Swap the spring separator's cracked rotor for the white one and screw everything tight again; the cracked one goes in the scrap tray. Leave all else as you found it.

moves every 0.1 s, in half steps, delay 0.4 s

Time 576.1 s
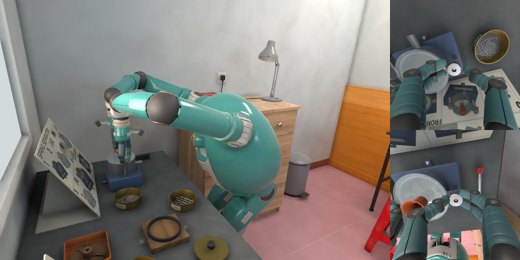C518 R413606507500600500466500594018t500482645i512516646m488518646e427542581 L431606474500600500507500400030t500524645i512477646m488477647e478538416

R501502502500412500500t500497499m500503500e499508503 L498500501500588500500t500473486i500520491m500520491e496508499
R501502502500392500500 L499500503498608501500t500477489i500517493m500517493
R503500501500388500500t500498500i500502500 L499500503500612500500t500478490
R501500502500386500500i500502500m500501500e496512501 L499500503500614500500
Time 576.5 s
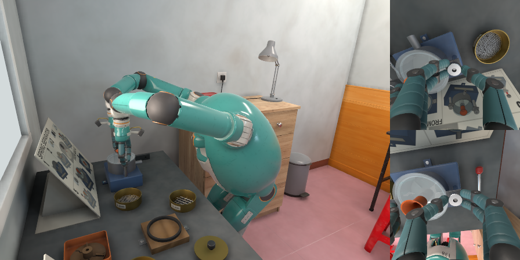C518 R413605508500600500464500593023t500479646i512518646m488520646e427542581 L431606474500600500505500400020t500519645i512482646m488482647e478538416

R501500502500388500500 L499498503500612500500i500516494
R501498502500388500500i500502500 L501500504500612500500
R501500502500386500500i500501501 L501500504500614500500
R500500500500386500500e496512501 L501500504500614500500t500479490m500516494e497510499
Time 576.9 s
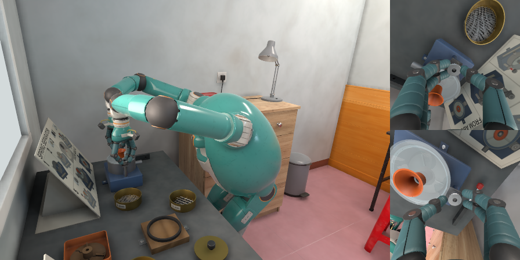C518 R414606508500600500411500546029t500476645i512521646m488523646e426544582 L430606474500600500438500422017t500517644i512484646m488483646e477542415

R498500501500388500500 L501498504500612500500
R498500501500388500500 L501500504500614500500
R499500503500388500500e498508501 L503500503500614500500
R500500500500386500500 L503498503500614500500
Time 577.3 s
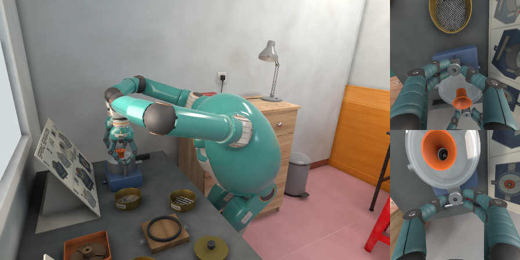C518 R414606508500600500406500465031t500475645i512523646m488523646e426548582 L430606474500600500400500493017t500517644i512484646m488483646e476546415

R500500500500386500500 L503500501500612500500
R500500500500388500500 L503500501500612500500e499506498
R498500501500388500500 L503500501500614500500
R499500498500388500500e498510501 L503500501500614500500
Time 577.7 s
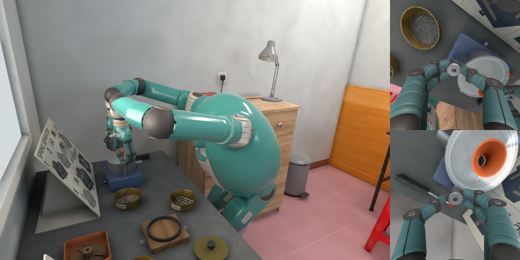C518 R413606508500600500462500408031t500475645i512523647m488524646e425550582 L430606475500600500428500569017t500517644i512484646m488483646e475549414

R499500498500386500500 L503500501500612500500
R499498498500386500500e499504496 L502498499500612500500
R498500501500388500500 L502500499500614500500
R500500500500388500500 L502500499500614500500
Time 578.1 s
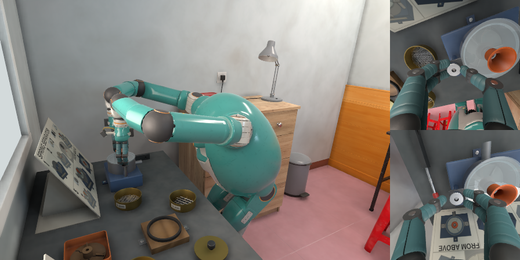C518 R413605509500600500543500410031t500475645i512523647m488524646e424553582 L431606475500600500503500600017t500517644i512483646m488483646e475551414

R499502498500388500500 L502500499499612498500e499508498
R499500498500386500500 L500500500499612498500
R502500499500386500500e499506496 L500498500500612500500
R501498497500388500500 L499500498502614499500
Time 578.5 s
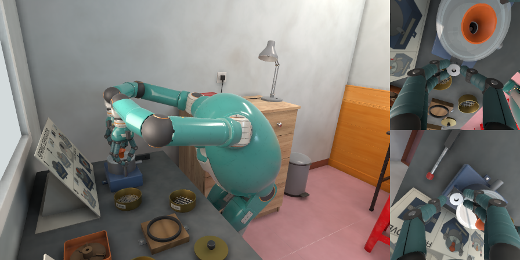C518 R413605508500600500596500471031t500475645i512523647m488524646e424554582 L431607475499600500576501565017t500517644i512483646m488483646e474554413

R501500497500396500500 L499500498502606499500t500480491i500515494
R500502500500434500500 L500500500500566500500
R501500502498474501500 L500500500498526501500
hold
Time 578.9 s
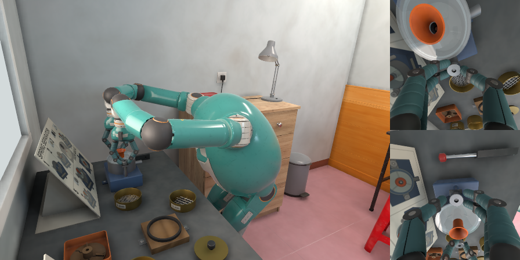C518 R413606508500600500586500552031t500475645i512523647m488524646e423557581 L431607474500600500599500489017t500517644i512484646m488483646e474556413

hold
Rt500504500i500495500m500496500 Lt500485494i500512496m500512496
Rt500511500i500494500m500489500 Lt500495498i500504499m500504499
Rm500490500 Lt500501500i500499500m500499500
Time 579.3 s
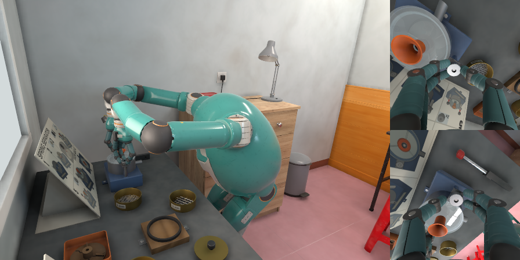C518 R413606508500600500550500587031t500475645i512523647m488524646e423559581 L431607474500600500581501441017t500517644i512483646m488483646e474558413

Rt500505500i500494500m500495500 L501500502500492500500t500502500i500498500m500498500
Rt500499499i500494499m500501499 L501500502500454500500t500503500i500497500m500497500
R500502500502508499500t500517492i500488495m500486494 L501500502500412500500t500503500i500497500m500497500e501488502
R500502500502546499500t500532483i500478490m500475489e501492496 L501500502502392499500i500497500
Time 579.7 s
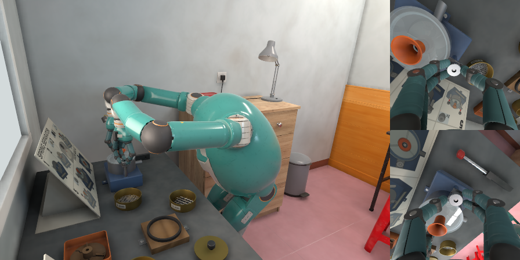C518 R413606508500600500550500587024t500479646i512520647m488520646e423559581 L431607474499600500581501441017t500518645i512483646m488483646e474558413

R500500500500586500500t500533483i500479490m500474489 L500498500500388500500m500498500
R500498500500606500500i500479490m500474489e502488506 L500500500500386500500t500501500i500498500
R501500502500610500500t500532481i500478489m500472487 L499500503500386500500t500502500i500498500m500498500
R500498500500610500500t500535479i500475488m500469486e500496500 L500500500500388500500e503484501
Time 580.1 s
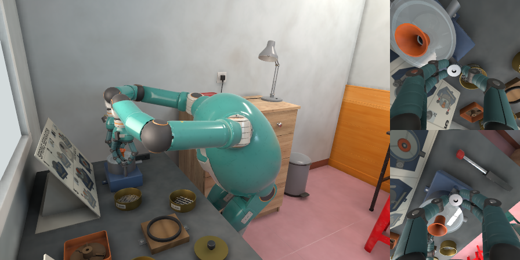C518 R413606508500600500552500586019t500481646i512516647m488518647e423559581 L431607475500600500596500471024t500521645i512480646m488479646e474557413

R500498500500610500500t500534479i500476488e501488502 L500498500500388500500
R500498500500610500500t500530483i500479490m500472488 L498500501500388500500
R502498499501612502500t500533480i500476488m500469485 L498500501500388500500
R499498498501612502500t500536477i500473486m500467483e503486501 L499502498500388500500e501496502
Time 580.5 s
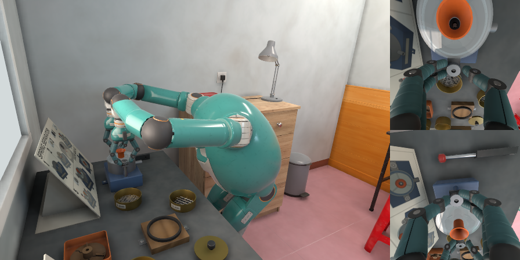C518 R413606508500600500595500531016t500484645i512515646m488518646e423557581 L431607475500600500586500551028t500523645i512478646m488477646e474555413

R499498498500612500500t500537475i500472485m500466482 L499500498500386500500e504484501
R499498498498610501500t500537476 L500500500500386500500
R497498499499612503500 L496498499499386503500
R497498497501612502500e504484499 L497502499500388500500
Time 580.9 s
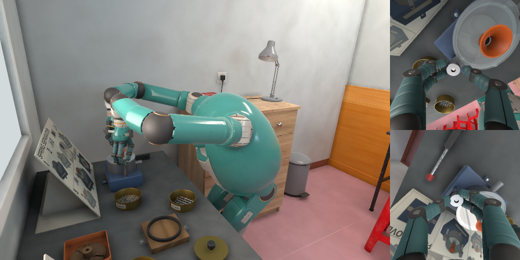C518 R413606509501600501588500452015t500484645i512515646m488518647e424555582 L431606475500600500521500598030t500524645i512477646m488477646e474552414

R497498497500612500500 L497500499500388500500
R496498499500612500500 L499500498500386500500e505480502
R496498499500610500500 L499500498500388500500
R496498499501610502500 L499500498500388500500
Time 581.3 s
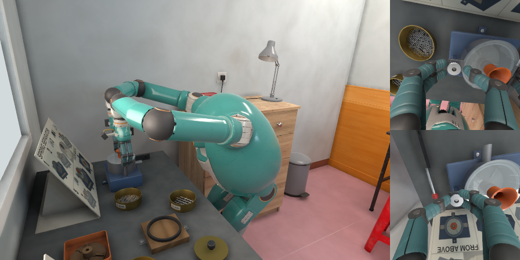C518 R414606509500600500526500403015t500484645i512515646m488518646e424552583 L431606475500600499441500581030t500524645i512477646m488477646e475549414

R496498499501612502500e504486499 L499502498500388500500
R494498500500612500500 L499500498500386500500
R494498502500612500500 L500500500500386500500
R494498502500612500500t500538475m500465482e506482498 L500500500500388500500e505482502
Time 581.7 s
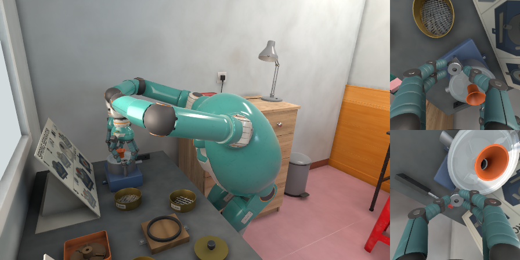C518 R414606508501600500447500415015t500484645i512515646m488518646e425550582 L431606475500600500401500511030t500524645i512477646m488477646e476546415

R494500502502612499500 L500500500500388500500
R495500504502612499500 L502500499500386500500
R496500506501604502500 L502500499500394500500e505480507
R498500505501568502500 L501500502500434500500
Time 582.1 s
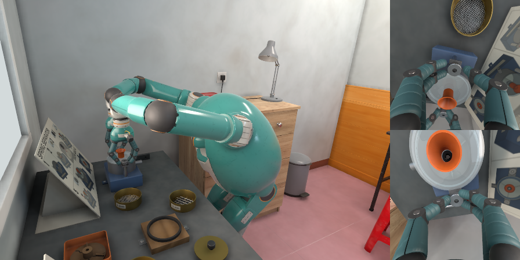C518 R414606508500600499402500481015t500484645i512515646m488518646e426547582 L431607474500600500425500434030t500524645i512477646m488477646e476543415

Ri500475487 L501498502500476500500
hold
R500498506502502499500 L500500500500500500500
Rt500537476m500465482
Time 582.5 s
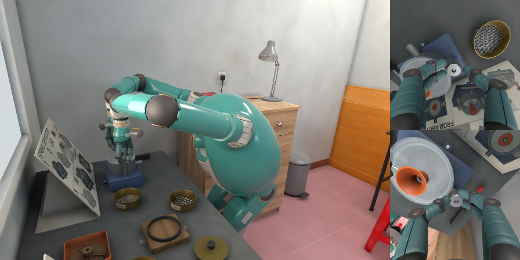C518 R414606507500600500417500556014t500484645i512513645m488518646e426544581 L431607474500600500496500400030t500524645i512477646m488477646e478539416

hold
hold
hold
hold
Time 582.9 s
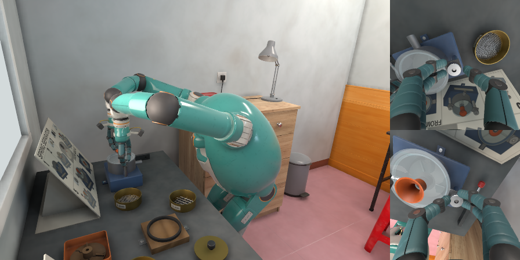C518 R414606507500600500424500565014t500484645i512513645m488518646e426544581 L431607474500600500507500400030t500524645i512477646m488477646e478538416

L501498504
Ri500476488
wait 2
Rt500520491i500487495m500481493 Lt500493500i500507500m500508500
Rt500499500i500499500m500499500 Lt500497500i500502500m500503500
R501500508t500499500i500501500m500501500 Lt500483494i500513496m500513496
Rt500498500i500503500m500502500 Lt500502500i500504500m500505500
Rt500498499i500504499m500504499 Lm500499501
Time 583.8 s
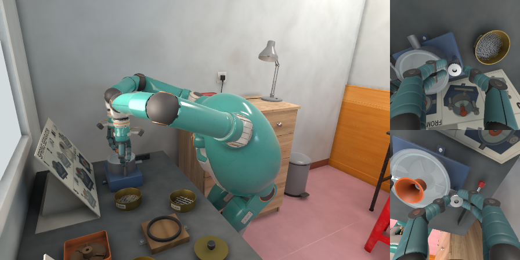C518 R414606507500600500424500565014t500484645i512513645m488518646e426544581 L431606474500600500507500400030t500524645i512477646m488477646e478538417

R501498504t500493500i500509500m500508500 L501500502500506500500t500487496i500508498m500510497
R501490502t500483500i500520500m500515500 L500500500500544500500t500468484i500520491m500522490
R501478502t500482500i500519500 L500500500500586500500t500463479i500524487m500527486
R501462510500492500500t500489500i500512500e508480512 L498500501500606500500t500462476i500527486m500529485
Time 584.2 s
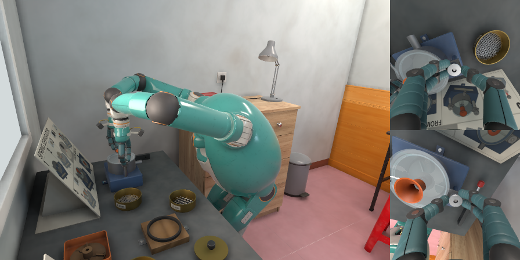C518 R413606507500600500424500565020t500480645i512515646m488520647e427544581 L431607474500600500507500400019t500519644i512483645m488482646e478538416

R505448526500482500500t500497500i500504500e513474525 L499500503500610500500t500462475i500528485m500531484
R510446554500470500500m500501500e518476551 L499498504500612500500
R514450578500460500500 L499498504500612500500
R517456591500454500500 L499498504500610500500
